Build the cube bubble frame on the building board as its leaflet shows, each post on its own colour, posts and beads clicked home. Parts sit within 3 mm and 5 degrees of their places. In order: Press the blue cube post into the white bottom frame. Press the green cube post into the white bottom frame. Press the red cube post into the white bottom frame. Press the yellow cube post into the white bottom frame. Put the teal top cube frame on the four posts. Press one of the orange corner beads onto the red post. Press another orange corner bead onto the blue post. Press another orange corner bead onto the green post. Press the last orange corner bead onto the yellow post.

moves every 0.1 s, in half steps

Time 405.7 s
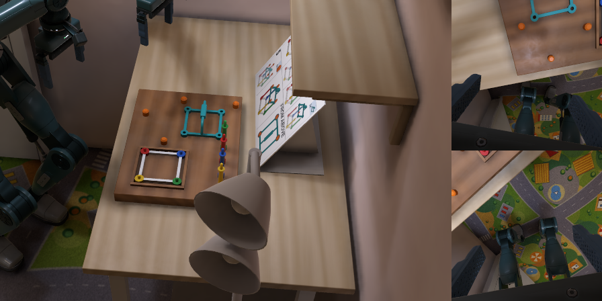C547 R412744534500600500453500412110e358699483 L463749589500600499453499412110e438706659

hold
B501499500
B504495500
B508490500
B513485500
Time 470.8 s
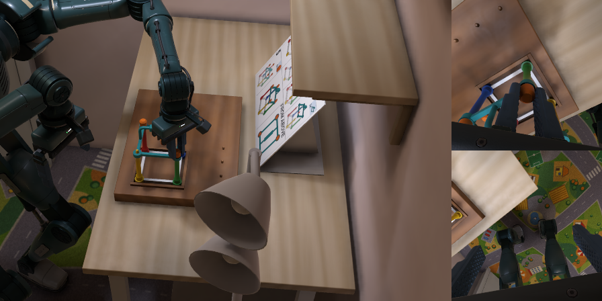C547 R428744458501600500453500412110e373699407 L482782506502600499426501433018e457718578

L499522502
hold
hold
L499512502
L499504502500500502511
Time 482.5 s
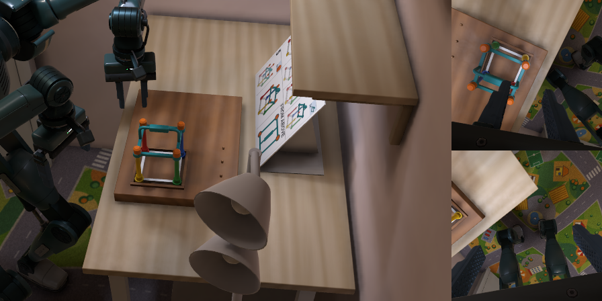C547 R428744458500600500453500412110e373699407 L456744508502600490401500487040e451702587

done
